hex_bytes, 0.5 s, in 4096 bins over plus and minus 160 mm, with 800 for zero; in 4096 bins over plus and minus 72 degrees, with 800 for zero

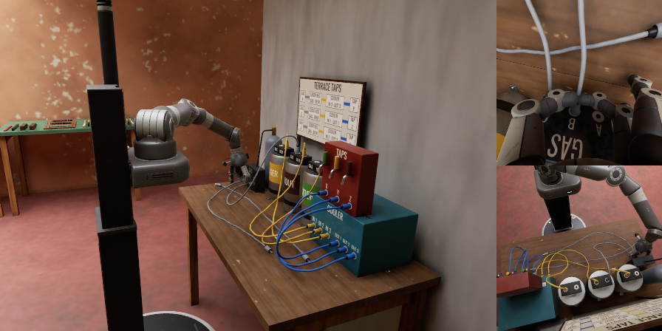R -15 650 1911, 23 97 -3, -47 14 87, 0, tips 0 -13 159, 30 95 177, 0 6 159, -30 94 177. Base. Camera 696, 0 28 96, 100 -2 0

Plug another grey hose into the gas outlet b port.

8E78147E9800800800FFF8008008008008008008008008008008008008078007FD
